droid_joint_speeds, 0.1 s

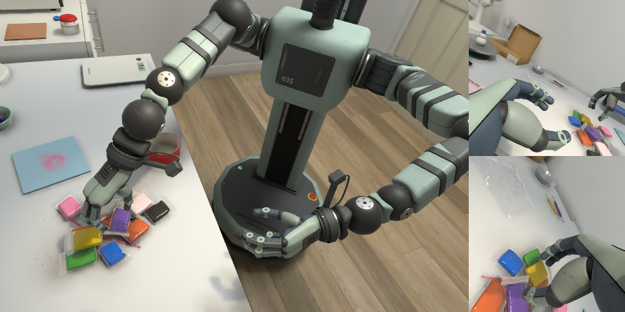R joints 123 -13 -19 58 -8 -32 34, 706 -203 99, -1 0 -100, 94 -35 -1, 45, tips 13 11 105, 20 68 106, 5 68 105, -9 34 56. L joints 103 41 56 88 -16 -8 2, 630 51 144, 0 -98 -22, -100 0 0, 42, tips 13 -12 104, 20 -67 105, 5 -67 105, -9 -34 56. Torso joints 550. Camera 950 95 623, -68 -21 -70, -40 91 11

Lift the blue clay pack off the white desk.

[-0.52, 0.10, 0.01, -0.75, 0.12, -0.27, 0.05, 0.45, 0.000, 0.000, 0.000, 0.000, 0.000, 0.000, 0.000, 0.000, 0.000, 0.000, 0.000, 0.000, -0.67, -0.09, 0.24, -0.42, -0.71, -0.20, 0.19, 0.48, 0.000, 0.000, 0.000, 0.000, 0.000, 0.000, 0.000, 0.000, 0.000, 0.000, 0.000, 0.000, 0.000]
